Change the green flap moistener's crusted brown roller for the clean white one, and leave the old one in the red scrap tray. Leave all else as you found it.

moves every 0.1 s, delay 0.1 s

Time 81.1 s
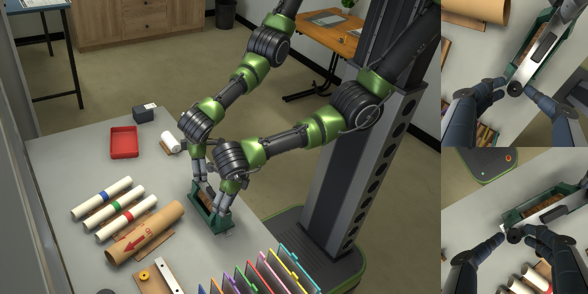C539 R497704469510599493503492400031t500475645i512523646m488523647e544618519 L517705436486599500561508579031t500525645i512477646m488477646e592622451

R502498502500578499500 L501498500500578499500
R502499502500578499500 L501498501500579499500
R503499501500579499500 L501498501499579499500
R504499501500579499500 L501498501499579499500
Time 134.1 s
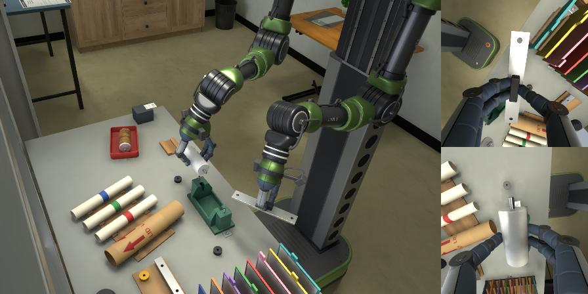C539 R496684462503600502585496552036t500474645i512527646m488527647e551631547 L543678416503600506456507410008t500513645i512488646m488488645e619636477

B490537500
B493527500
B496515500
hold
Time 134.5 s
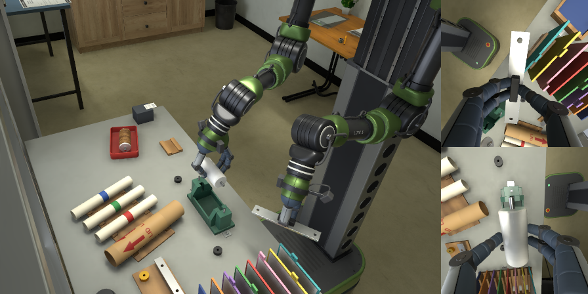C539 R507685452503600502585496552036t500474645i512527646m488527647e563631536 L554678405503600506456507410008t500513645i512488646m488488645e631636465

hold
hold
hold
hold
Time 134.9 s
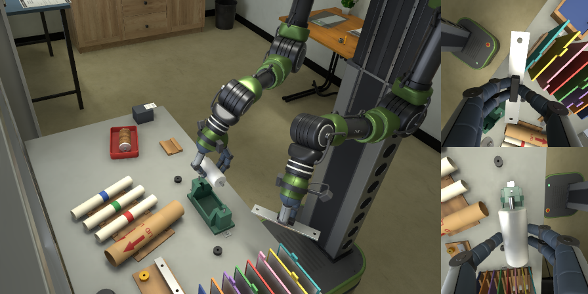C539 R506685453504600502585496552036t500474645i512527646m488527647e564631535 L553678406503600506456507410008t500513645i512488646m488488645e631636464

hold
R502498499
hold
hold
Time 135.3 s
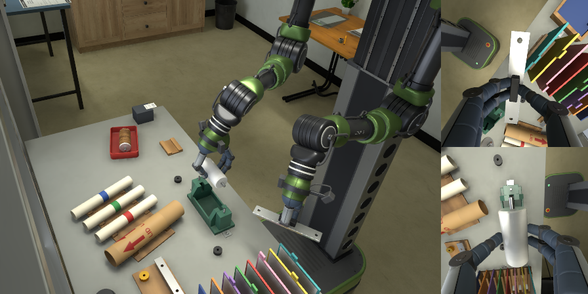C539 R507685452503600502585496552036t500474645i512527646m488527647e564631535 L554678405503600506456507410008t500513645i512488646m488488645e632636464

hold
hold
hold
Rt500520494i500482495m500482494
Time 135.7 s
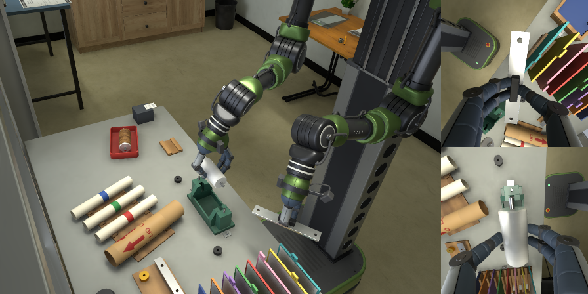C539 R507685452503600502585496552036t500474645i512527646m488527647e564631535 L553678406503600506456507410008t500513645i512488646m488488645e632636464

R501501501
R501508502
R500518503
R500531503
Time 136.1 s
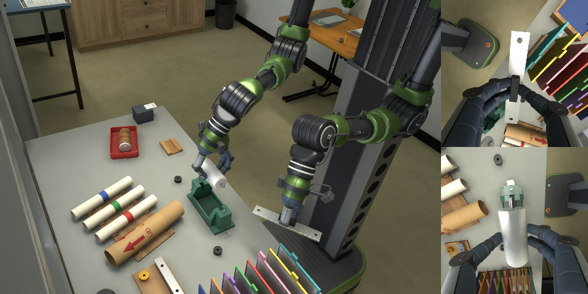C539 R507686452503600502585496552036t500474645i512527646m488527646e564631535 L554678406503600506456507410008t500513645i512488646m488488645e632636464

R501540503
R501545502
R501544502
R501539501
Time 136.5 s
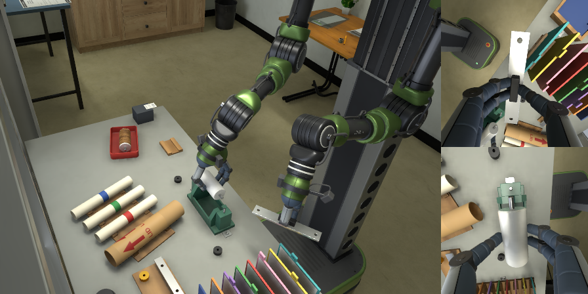C539 R507699452503600502585496552036t500474645i512527646m488527646e564631535 L554678406503600506456507410008t500513645i512488646m488488645e632636464

R501533502
R501527501
R501522501
R501518501
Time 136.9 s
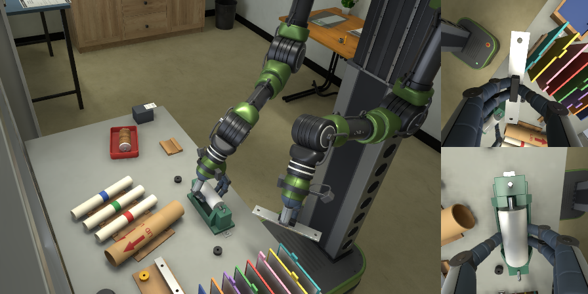C539 R507711453503600502585496552036t500474645i512527646m488527646e562630532 L554678406503600506456507410008t500513645i512488646m488488645e632636464

R501513501
R501508501
hold
hold
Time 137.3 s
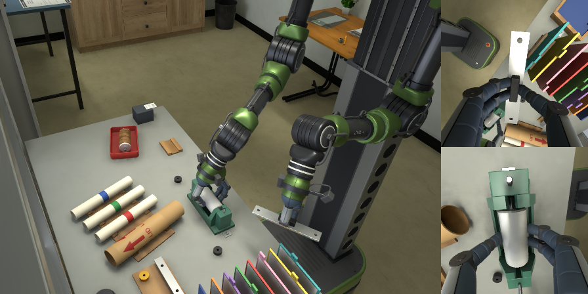C539 R507715453503600502585496552036t500474645i512527646m488527646e561629531 L554678406503600506456507410008t500513645i512488646m488488645e632636464

hold
R500498501499501500500t500518495i500485496m500485496
R500499501500502500500t500507498i500494498m500494498
Rt500499500i500501500m500501500
R500498501500502500500t500498500i500502500m500502500 L500499502
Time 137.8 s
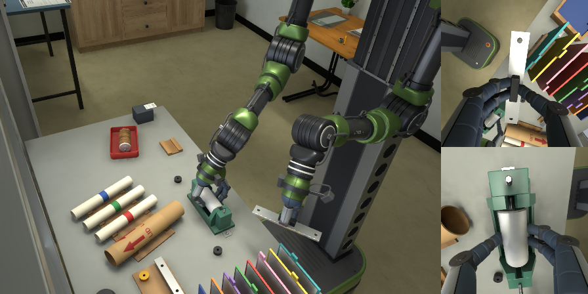C539 R507715453503600502586496551037t500473645i512527646m488528646e561629531 L554678406503600506456507410008t500513645i512488646m488488645e632636464

R501492501t500497500i500503500m500503500 L496499506500502500500
R501485501t500496500i500504500m500503500 L491500511500503500500
R501475501t500494500i500505500m500505500 L484501520500506500500
R501467502500501500500i500503500m500503500 L476502528500509500500
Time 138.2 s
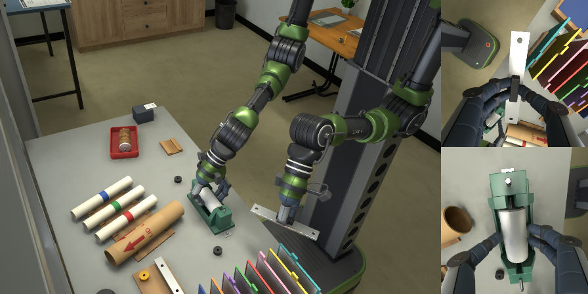C539 R507713452503600502587496550044t500469645i512531646m488531647e562629531 L552679407503600506454507411008t500513645i512488646m488488645e631636464

R500459502500502500500 L467503538500512500500
R498455506500504500500 L459504546500515500500
R490462520500507500500 L454505552500517500500
R480474539501510499500 L452505555500518501500
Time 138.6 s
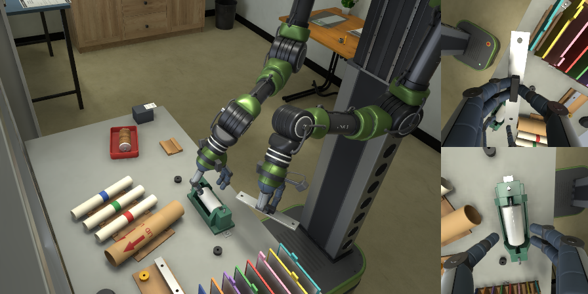C539 R506700453503600501588497547050t500466645i512533646m488533646e563630534 L541680419505600505443507418008t500513645i512488646m488488645e628636464

R472488555501512499500 L450505557501519501500
R468496563501512499500 L450505558501519501500
R467502565500511499500 L450505557501519500500
R467503564500511500500 L452506555500518500500
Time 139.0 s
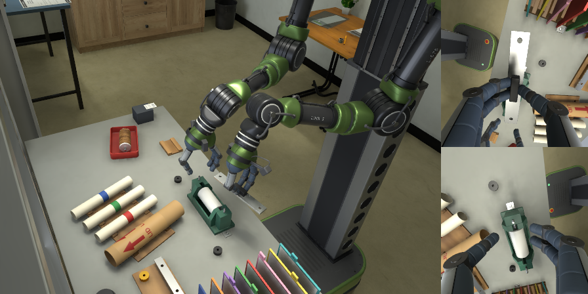C539 R497696469504600501593495536050t500466645i512533646m488533646e564633542 L523682436505600504427507432008t500513645i512488646m488488645e619634464

R470503557500510500500 L458512548500516500500
R475502549501508500500 L466519539500513501500
R482501537501506500500 L479529526501509501500
R487501527501505500500 L489535514
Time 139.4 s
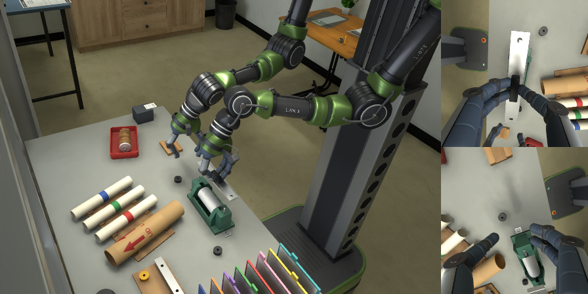C539 R485697489505600501597495525050t500466645i512533646m488533646e565634549 L508688451507600503415507447008t500513645i512488646m488488645e606631466

R493500516 L497534506
L500528501
L502517500
hold
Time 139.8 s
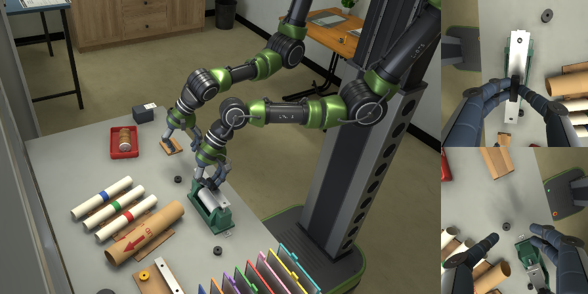C539 R483697492505600501597494522050t500466645i512533646m488533646e564634550 L507698453506600504414507449008t500513645i512488646m488488645e604630466

hold
hold
L501499500
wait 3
R502499499 L501499499
hold
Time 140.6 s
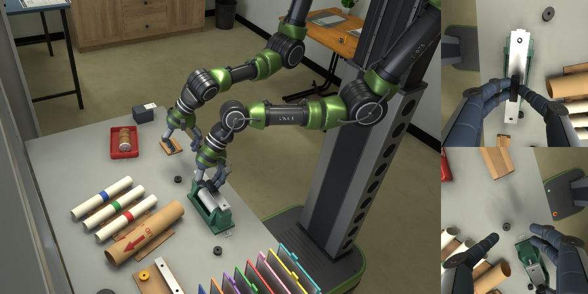C539 R483697492505600501597495522050t500466645i512533646m488533646e564634550 L507699453506600504414507449008t500513645i512488646m488488645e604630466

hold
hold
hold
L502501500497499501500
L502504501495499501500m500518492
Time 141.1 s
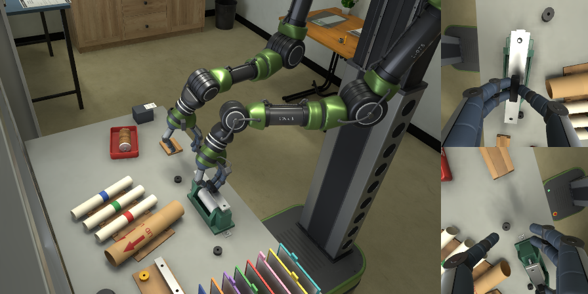C539 R483697492505600501597495522050t500466645i512533646m488533646e565634550 L507699452506600504415507449008t500513645i512488646m488488645e604630466

L503507501
L502509501
L502509500
L501509500
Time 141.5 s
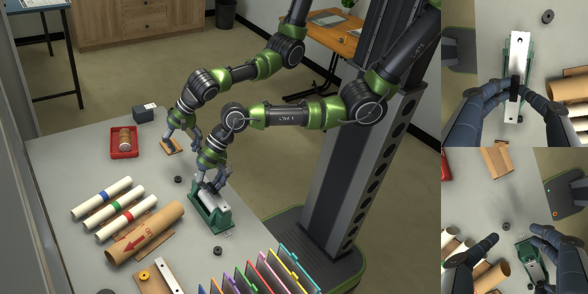C539 R483697492505600501597495522050t500466645i512533646m488533646e565634550 L507701453506600499415504448008t500512645i512488646m488487646e605630466

L501510500
L501510500
hold
hold
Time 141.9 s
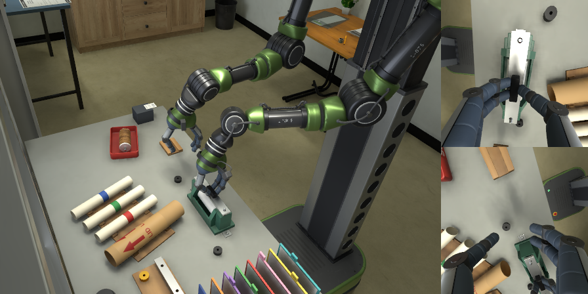C539 R483697492505600501597495522050t500466645i512533646m488533646e565634550 L507705452506600499415504448008t500512645i512488646m488487646e604630466

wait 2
Rt500505500i500495500m500495500 Lt500488494i500511495m500510496
L501499500499499500500t500499500i500501500m500501500
Rt500505500m500495500 L501499500499498500500t500501500i500499500m500499500
R500500500t500501500i500499500m500499500 L501498500t500502500i500497500m500497500
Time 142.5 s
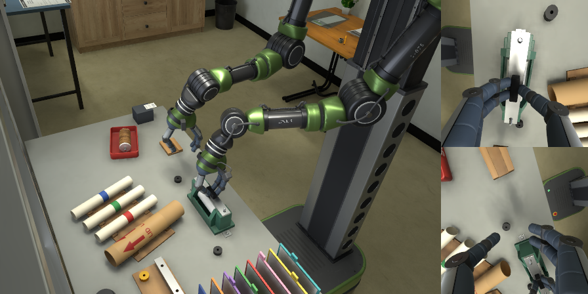C539 R483697492505600501597495522044t500469645i512530646m488530647e565634550 L507705452505600499415504448010t500513645i512487647m488487646e604630466

R498502495500499500500t500506499i500496499m500496499 L501492500500498500500t500503500i500496500m500496500
R494505489500498500500t500502500i500498500m500498500 L501484500500496500500t500508500i500491500m500492500
R490512481500497500500t500507498i500495499m500495499 L501477500500485501500t500512500i500489500m500489500
R488519477500497500500t500500501i500499501m500499501 L501476499500470500500m500492501
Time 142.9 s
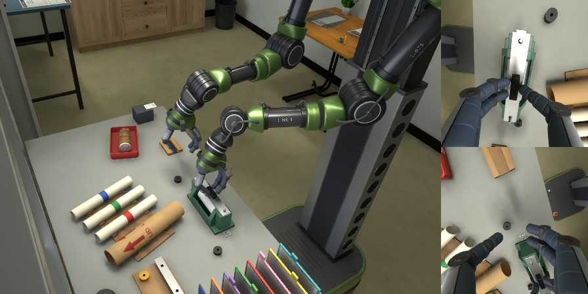C539 R482698491505600501597495523037t500473645i512527646m488527646e563634549 L507703452505600499416504445018t500517646i512483647m488483646e604630467

R490528481t500506498i500496499m500495499 L502479496501454500500t500506500
R495534489t500498501i500501501m500501501 L501484492501442500500m500498500
R499533496 L502490487500435501500m500499500
R501527499 L503494482499433501500
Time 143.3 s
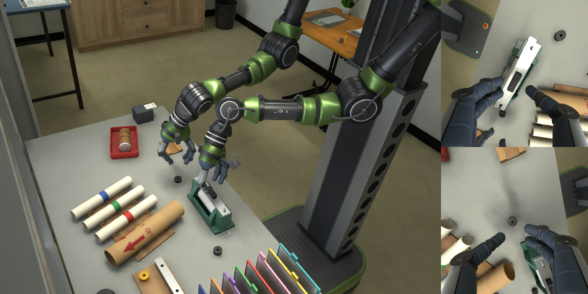C539 R479706485506600502597494525030t500477644i512524646m488524646e557632543 L508697451505600503446505416036t500527646i512474647m488475647e600628467

R502517500 L504497479499432500500
Rt500499500m500501500 L504499477500432500500
L504499477500432500500
L504499477500432500500
